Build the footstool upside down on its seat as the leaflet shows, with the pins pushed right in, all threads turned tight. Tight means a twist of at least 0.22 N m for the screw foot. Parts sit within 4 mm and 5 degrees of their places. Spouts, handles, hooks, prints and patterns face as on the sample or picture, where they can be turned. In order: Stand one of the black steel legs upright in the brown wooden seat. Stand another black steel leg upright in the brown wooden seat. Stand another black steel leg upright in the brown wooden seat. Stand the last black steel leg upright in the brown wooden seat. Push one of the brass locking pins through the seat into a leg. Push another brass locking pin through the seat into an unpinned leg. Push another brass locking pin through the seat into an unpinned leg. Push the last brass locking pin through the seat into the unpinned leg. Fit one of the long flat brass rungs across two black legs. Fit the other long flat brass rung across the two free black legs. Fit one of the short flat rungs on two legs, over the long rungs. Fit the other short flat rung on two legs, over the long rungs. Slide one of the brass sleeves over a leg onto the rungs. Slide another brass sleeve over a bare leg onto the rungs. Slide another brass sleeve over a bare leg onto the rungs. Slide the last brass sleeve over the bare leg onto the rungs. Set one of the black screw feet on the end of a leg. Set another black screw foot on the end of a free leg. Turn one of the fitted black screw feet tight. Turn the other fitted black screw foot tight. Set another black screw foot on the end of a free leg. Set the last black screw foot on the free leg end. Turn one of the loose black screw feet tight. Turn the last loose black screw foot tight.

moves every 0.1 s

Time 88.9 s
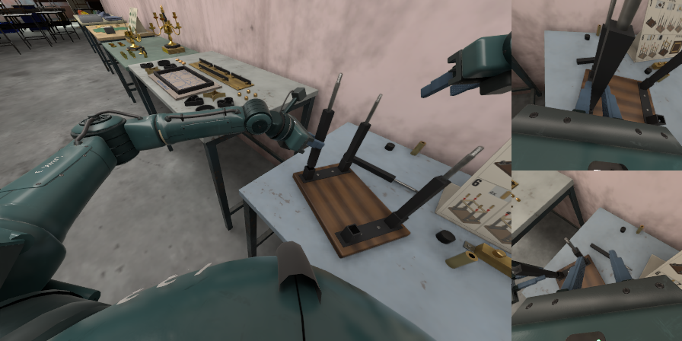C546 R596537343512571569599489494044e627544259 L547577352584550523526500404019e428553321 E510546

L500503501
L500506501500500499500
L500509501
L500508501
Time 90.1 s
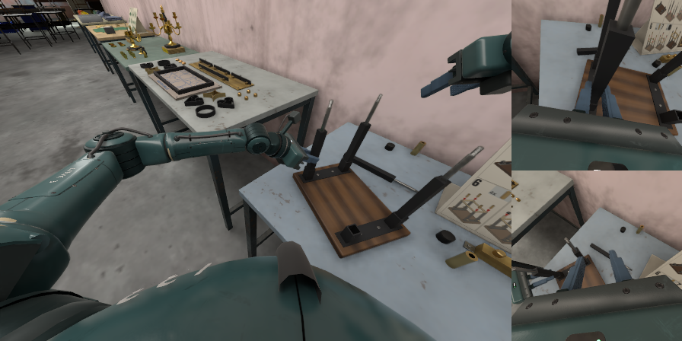C546 R596537343512571569599489494044e627544259 L547592352584549523527500404019e428561319 E510546

L500504500
hold
hold
L500502500499500500523
hold
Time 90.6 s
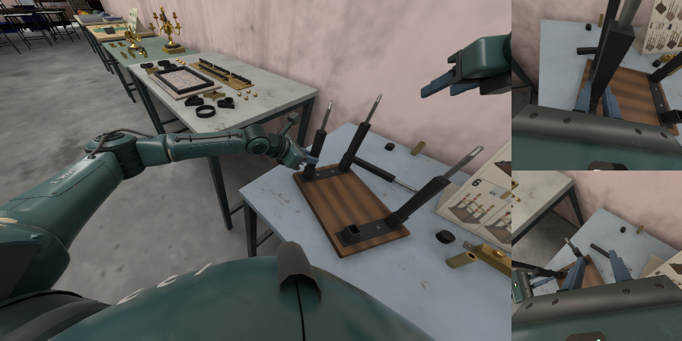C546 R596537343512571569599489494044e627544259 L547593352584549523527499404024e428561319 E510546

L500500500500500500500
hold
hold
L500500500
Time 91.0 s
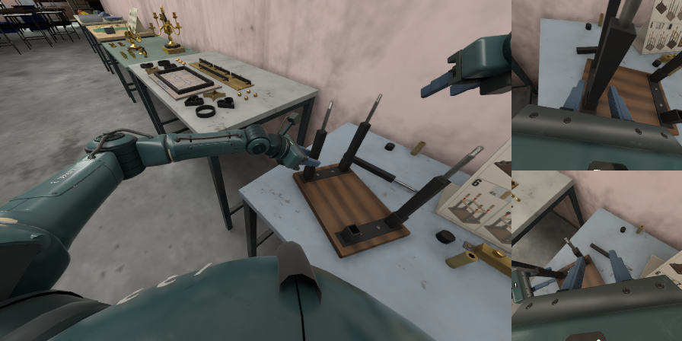C546 R596537343512571569599489494044e627544259 L547593352584549523527499404042e428561319 E510546

hold
hold
hold
hold
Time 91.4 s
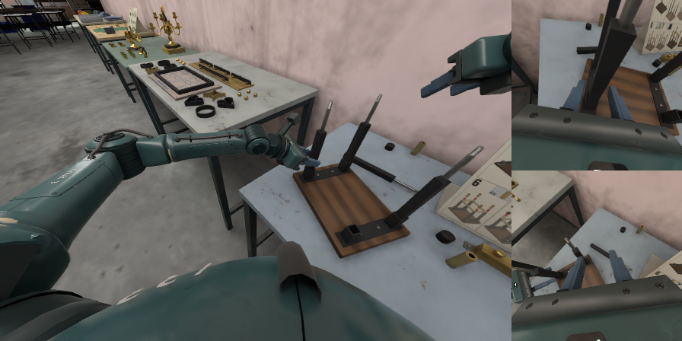C546 R596537343512571569599489494044e627544259 L547593352584549523527499404042e428561319 E510546

R503503503498497500500 L495497498
R506508508497493500500 L489493496
R511518515494486500500 L480487495
R516529520492481500500 L474485493e473488495
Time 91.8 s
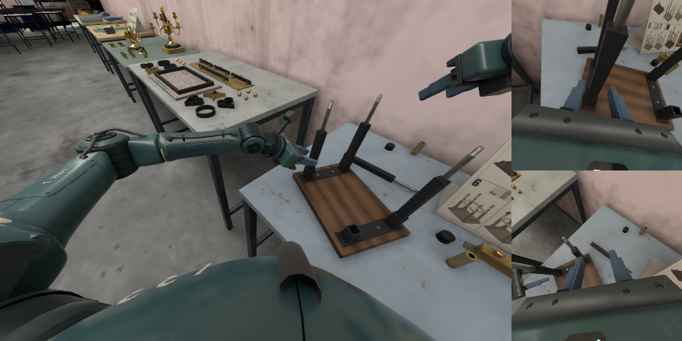C546 R598541346505574567599489504044e627545259 L543590351584549523527499404042e424560318 E510546

R519542524491477501500 L476486494
R518551524492476501500 L484490496
R517558521493478501500 L493496498
R514561518495481501500
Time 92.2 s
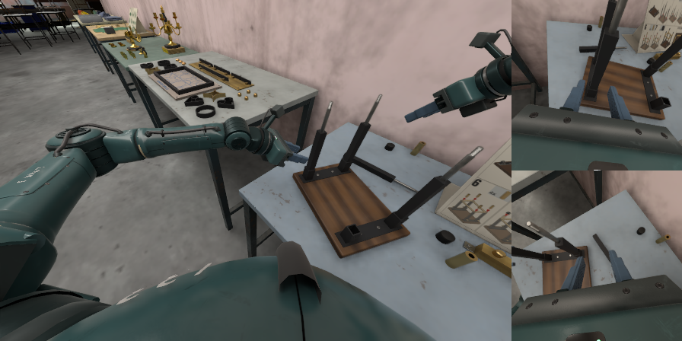C546 R606561356484581556593493537044e626551260 L535586349584549523527499404042e416557316 E510546

R512562514496485501500 L500500499
R510562512497487501500
R509562511498488501500
R509563510498488501500
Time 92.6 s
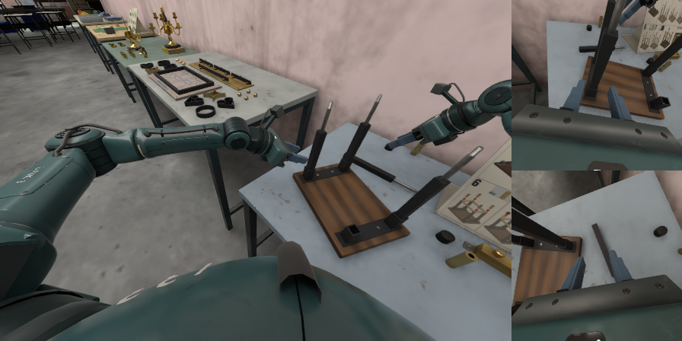C546 R611586362472583548583497555044e622560263 L535586349584549523527499404042e416557316 E510546

R508559509498489501500
R507553509499491501500
R505538507500493501500
R504524504500495501500
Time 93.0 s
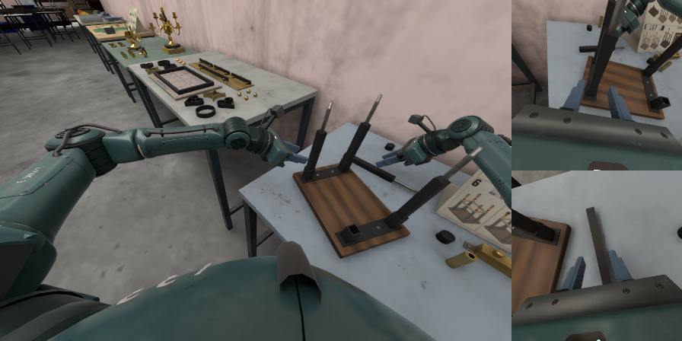C546 R613607365465584542576500565044e615566270 L535586349584549523527499404042e416557316 E510546

R502510502500498500500
hold
hold
hold
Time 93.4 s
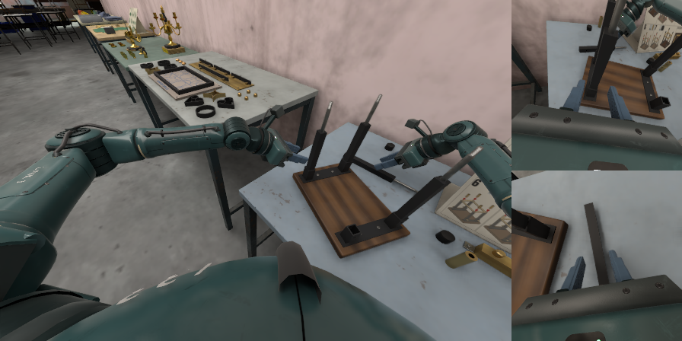C546 R614611366463583541574500567044e614566271 L535586349584549523527499404042e416557316 E510546

R499504502
R496509505
R493515509
R492518510500501499500
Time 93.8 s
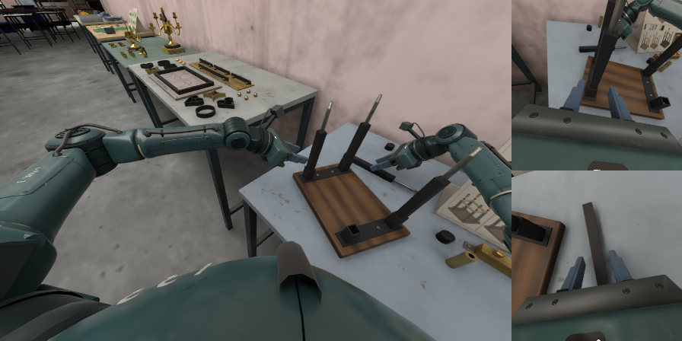C546 R612615368463583541574500567044e612567273 L535586349584549523527499404042e416557316 E510546

R493515509
R495511505
R498505503
hold
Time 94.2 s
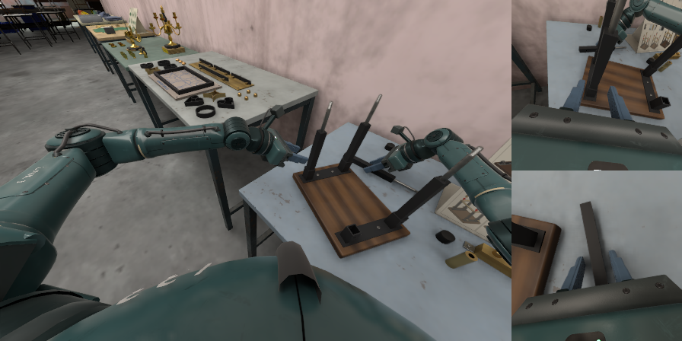C546 R610619371464584541575499566044e609569276 L535586349584549523527499404042e416557316 E510546

hold
R500500500500500500460
R500500499500500500460
R500500500500500500460
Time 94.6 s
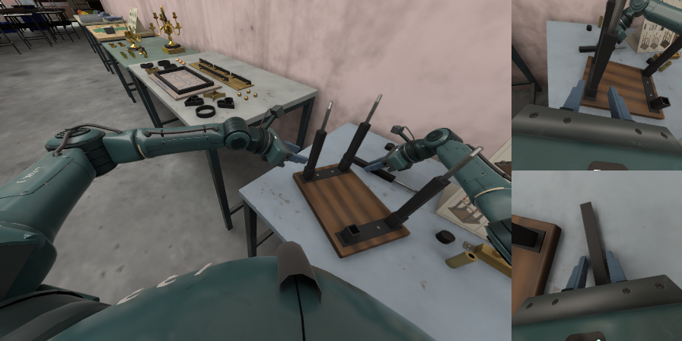C546 R610619370464584541575499566029e609569276 L535586349584549523527499404042e416557316 E510546

R500500500500500500466
hold
hold
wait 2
R501492500
